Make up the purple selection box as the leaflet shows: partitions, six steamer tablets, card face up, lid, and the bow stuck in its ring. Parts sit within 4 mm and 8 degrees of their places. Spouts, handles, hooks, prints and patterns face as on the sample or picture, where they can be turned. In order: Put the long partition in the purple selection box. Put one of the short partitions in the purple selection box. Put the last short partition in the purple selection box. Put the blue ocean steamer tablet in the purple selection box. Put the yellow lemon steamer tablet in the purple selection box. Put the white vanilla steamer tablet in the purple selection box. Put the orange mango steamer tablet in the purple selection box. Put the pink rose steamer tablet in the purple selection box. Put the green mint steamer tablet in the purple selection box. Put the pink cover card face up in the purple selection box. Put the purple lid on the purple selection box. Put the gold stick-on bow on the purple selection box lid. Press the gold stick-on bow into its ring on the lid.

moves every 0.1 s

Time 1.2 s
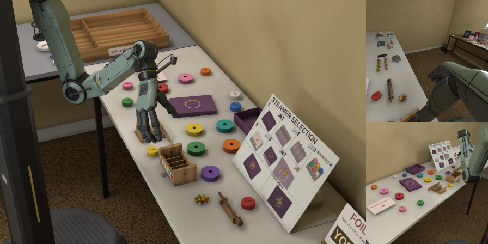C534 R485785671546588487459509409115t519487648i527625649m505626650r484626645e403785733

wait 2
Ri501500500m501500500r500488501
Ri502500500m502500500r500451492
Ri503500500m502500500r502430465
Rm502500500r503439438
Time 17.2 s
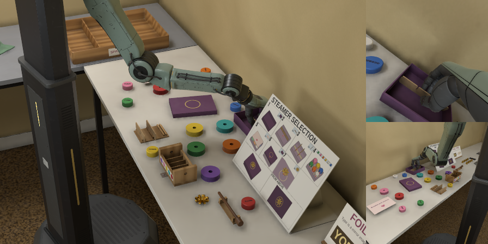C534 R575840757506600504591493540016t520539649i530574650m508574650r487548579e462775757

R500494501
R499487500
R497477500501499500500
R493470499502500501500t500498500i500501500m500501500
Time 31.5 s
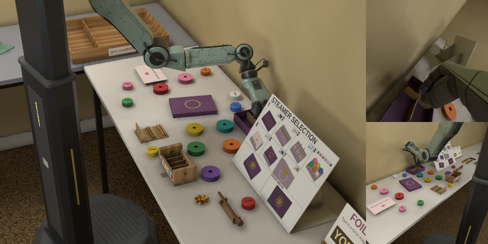C534 R577829750503600493539492408001t520546649i530567650m508565650r487548580e473769773

R503501502t500505500i500495500
R500501501t500503499i500498499m500498499
R500504500t501508497i499496498m500496498r500500498
R500508500t501514495i499493498m499493497r500500496
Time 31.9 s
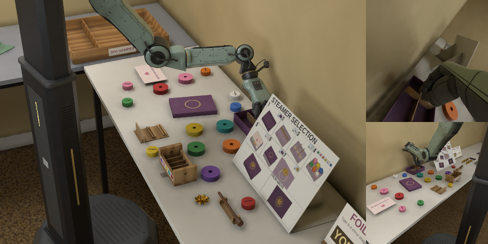C534 R578831751503600493539492408000t520550648i530563649m508562650r487548579e474768773

R500509500t501514495i499493498m499493497
R500508500t500505499i500497500m500497499r500500496
R500507500t500502500i500499500m500499500r500500497
R500506500r500500497
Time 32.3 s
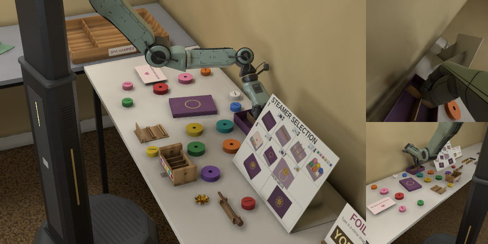C534 R578834751504600493539492408000t520550648i531562650m508562650r487548574e475768773

R499507500t501507497i499496498m499497498r500501498
R500506500t501510496i498495498m500495497
Rt501514495i498493497m500493496r500502498
R499503499t501517494i498492497m499492496r500501498
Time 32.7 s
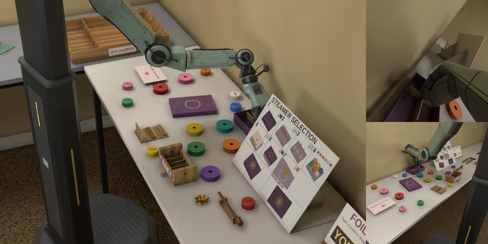C534 R578835751504600493539492408000t520552648i531562650m509561649r487550571e475768773

Rr500501497
R499503499r500501497
Rt501508497i499495498m500496498r500501497
Rt499500500i500499500m501500500r500501497
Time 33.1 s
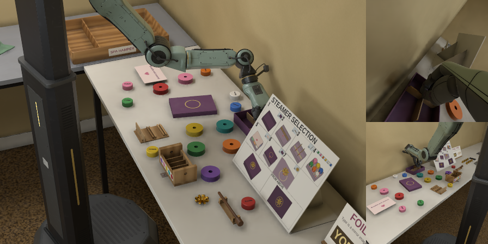C534 R578835751504600493539492408000t520553648i531562650m507561649r487551568e475768773

Rr500500501
R499502499r500499504
R499498500t500505498i499496499m499497499r500498505
R499493500i499496498r500500501
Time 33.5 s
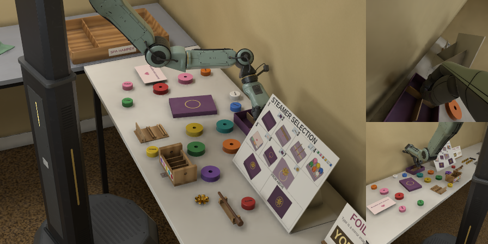C534 R578834751503600493539492408000t520551648i531562650m508562650r487550571e475768773

R499484500t500500499i499499499m500499499
R500479500t500501499r500500501
R500481500
R500486500m500499500r500499502
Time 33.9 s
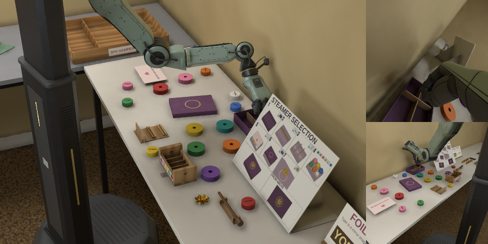C534 R578826750504600493539492408000t520551648i531563650m508562649r487550572e474769773

R500493500
R500498500i500498500r500500501
hold
hold
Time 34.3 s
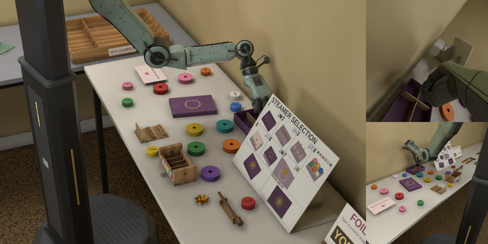C534 R578825750503600493539492408000t520550648i531562650m508561650r487550573e474769773

R500505500
R501511500
R501513500
R501512500i499498499
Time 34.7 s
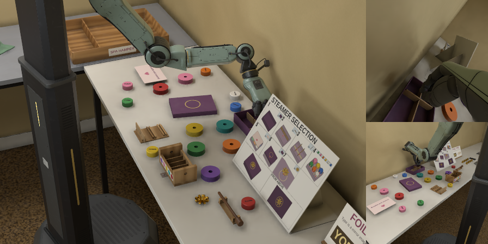C534 R578830750503600493539492408000t520550648i531562650m508561650r487550573e475768773

R500508500
hold
R500503500
R500507500t500503499
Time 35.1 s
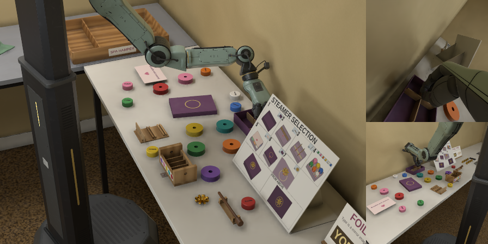C534 R578832750503600493539492408000t520550648i531562650m508561650r487550573e475768773

R500508500
R500508500
R500506500
R500504500
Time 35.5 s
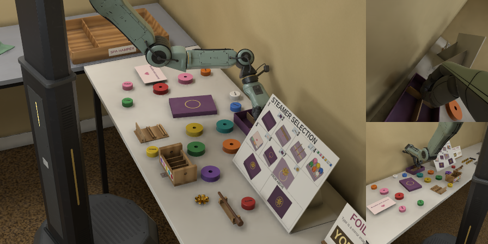C534 R578835750504600493539492408000t520550648i531562650m508561650r487550573e475768773

hold
R499502500t500505499i499497499m500498499
Rt500506499m500497499r500500498
Rt501511497i499494498m499495498
Rt501516494i498492497m499492496r500501497
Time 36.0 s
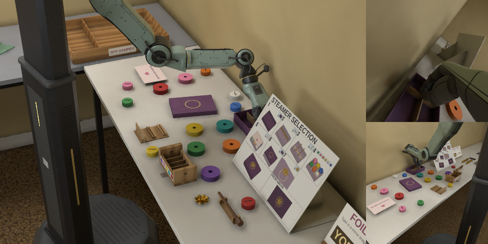C534 R578835751504600493539492408000t520551648i531562650m508561650r487550572e475768773

R499498500t501510496i499495498m499495497r500501497
R500492500t500503499i499498499m500499499r500501497
R500484500t500500499i500500499m500501500
R500479500r500500501
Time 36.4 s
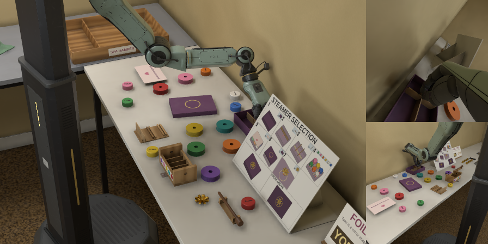C534 R578831751504600493539492408000t520551648i531562650m507561650r487551568e475768773

R499481500i500499500r500499503
R500486500m500499500r500499504
R500493500i499498500
Rt500502500
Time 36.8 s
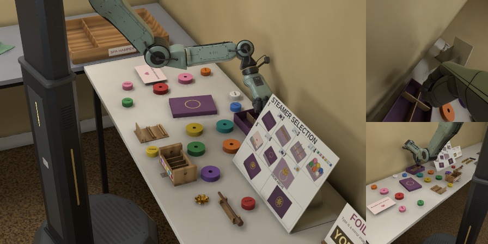C534 R578825750504600493539492408000t520551647i531562650m507561650r487550572e474769773

hold
Rr500500501
R499499500
R496500499501499499500t500498500i500502500m500503500r500499502
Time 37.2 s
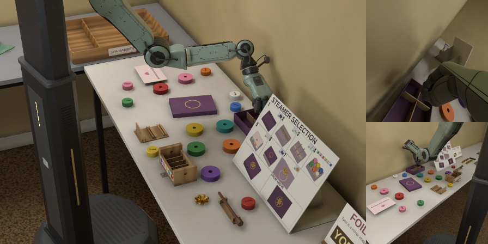C534 R578825750504600493539492408000t520551648i531562650m507562650r487550573e474769773

R491501499502497498500t500491500i501511501m501510500r500499505
R482501498503494496500t500486501i501512501m501514501r500499506
R475500496503491494500i500511500m501511500r500499505
R468501495504489493500i499505499
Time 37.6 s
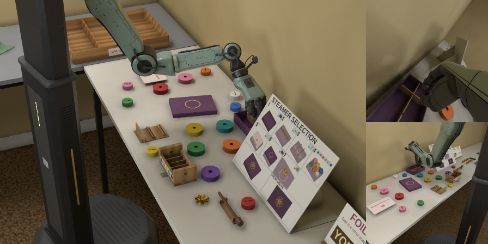C534 R570825749511599498548493413018t520538649i531575651m508575650r487548579e462776770

R465501496505487493500
R462502495506486493500
R460502495507485493500
R458502494507485493500
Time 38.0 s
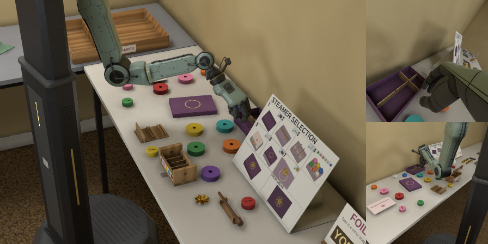C534 R553826748520597511566495425020t520537649i531576650m508576650r487548580e436786767

R457501494507485494500
R457502494506484496500
R457502494506483497500
R456502494505483498500
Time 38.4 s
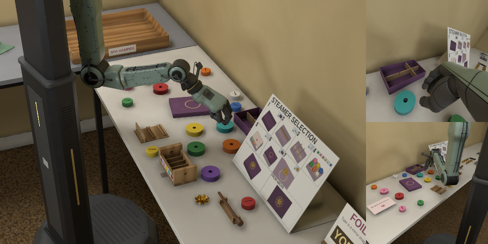C534 R534826746522594525582496443020t520537649i531576650m508576650r487548580e414788767

R455502494504483498500
R455502495503482499500
R455501496501482501500
R456501496499482502500
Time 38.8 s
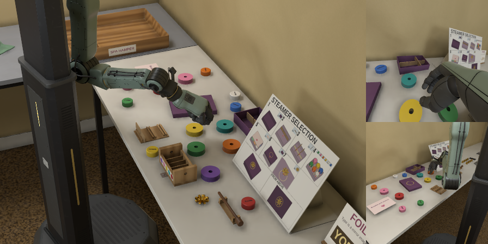C534 R514826744516593532594496466020t520537649i531576650m508576650r487548580e402787774

R456502496498482503500
R456502496496482503500
R457502497495482503500
R458502497494483503500
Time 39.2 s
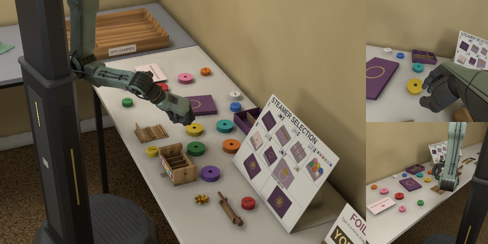C534 R494827742505596529600497492020t520537649i531576650m508576650r487548580e399786782

R459501497492483502500
R459502498491484502500
R460502498490484502500
R461502498490484502500
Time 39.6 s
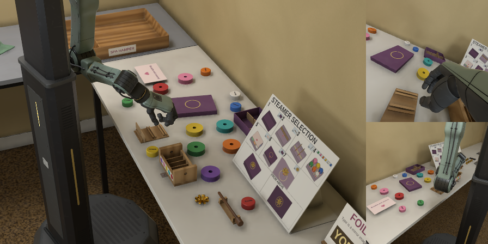C534 R476827740500599515599497516020t520537649i531576650m508576650r487548580e398784790

R461502498490485501500
R465502498491487500500
R471502499493489500500
R479502499495491501500
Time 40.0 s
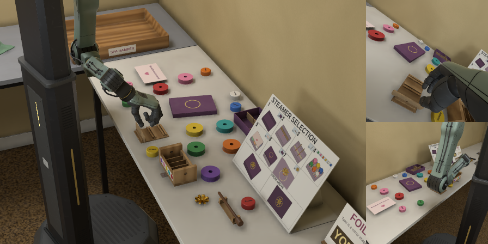C534 R463827739501600503594498534020t520537649i531576650m508576650r487548580e400781800

R486502499496494501500
R492501498
hold
hold
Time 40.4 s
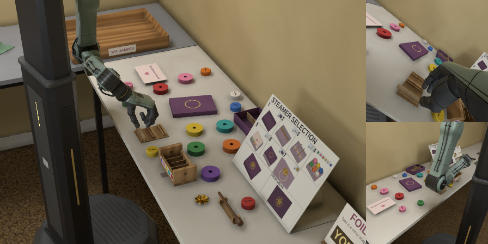C534 R460828739500600500593500537020t520537649i531576650m508576650r487548580e401781802

hold
R500504500
R500509500
R500514501500499501500
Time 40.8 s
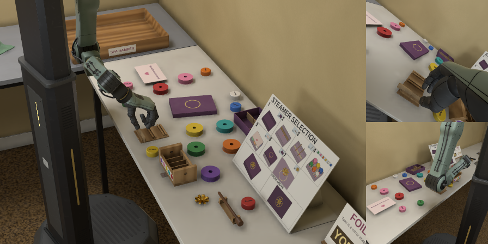C534 R460830739500600500593500538020t520537649i531576650m508576650r487548580e401781802

R500519501
R500519500
R499518500
R499514500
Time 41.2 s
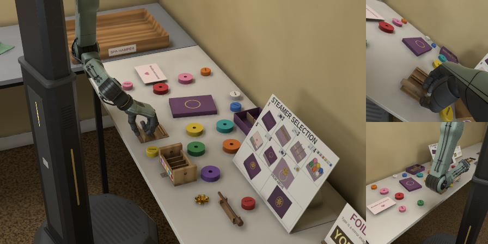C534 R460839739499600500592501538020t520537649i531576650m508576650r487548580e400781802

R500509500
hold
R500501500
Rt500503500i500498500m500498500
Rt500506500i500495500m500495500
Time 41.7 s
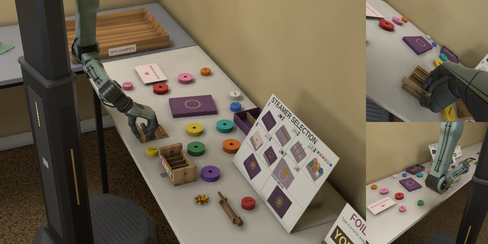C534 R460840739499600500592501538019t520537649i531575650m508575650r487548580e400781802

hold
Rt500505500i500495500m500495500
Rt500505500i500495500m500495500
Rt500505500i500495500m500495500
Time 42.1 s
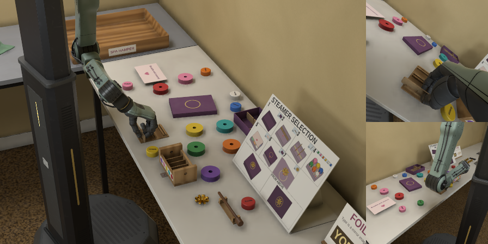C534 R460840739499600500592501538006t520544649i531569650m508569650r487548580e400781802

Rt500505500i500495500m500495500
Rt500505500i500495500m500495500
Rt500504498i500498499m500498499
Rt501511496i499496498m499496497r500501497
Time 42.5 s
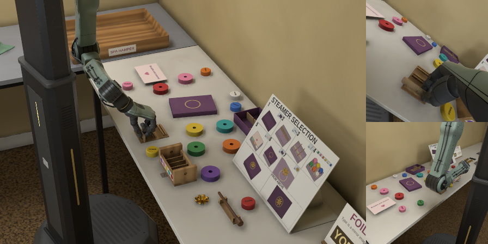C534 R460840739499600500592501538000t520546650i531565651m509565651r487548580e400781802

Rt502517493i498494497m499494496r500500496
Rt502518493i498492497m499493496
Rm499492497r500500497
Ri498491497m499492496r500500497
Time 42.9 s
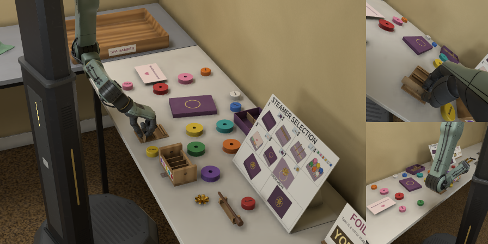C534 R460840739499600500592501538000t520548648i531565650m508565650r487548575e400781802

Rr500500497
Rr500500497
Rr500501497
R500499500
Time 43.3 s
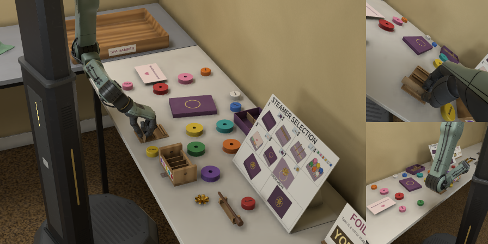C534 R460840739499600500592501538000t520548648i530565650m508565649r487549572e400781802

R500496500r500501497
R500492500
R500486500
R501481500500501500500t502516494r500502498
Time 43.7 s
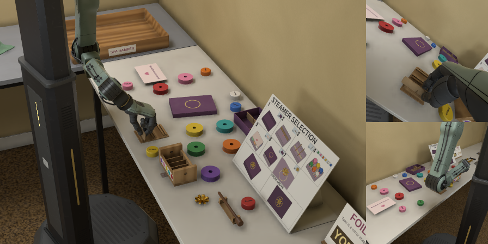C534 R460837739499600500592501538000t520548648i530565650m508565649r487550569e400781802

R506473497500503500500
R514468493500505500500
R527470486500511500500
R539476480501516499500
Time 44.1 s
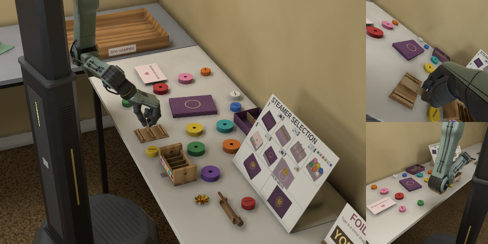C534 R466824736499600500596501529000t520548648i530565650m508565649r487552567e399782797

R545482479501518499500
R547486479500519499500
R548490481499519498500
R548493484499519498500
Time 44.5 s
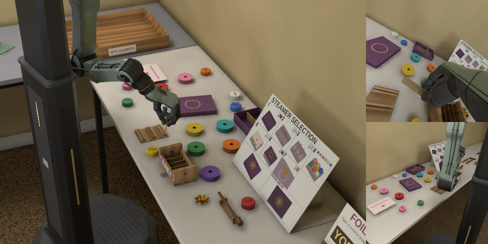C534 R486818727500600500600500502000t520548648i530565650m508565649r487552567e401786782

R548495486500519498500
R549496488500519498500
R550498492499520498500
R550499496499519499500
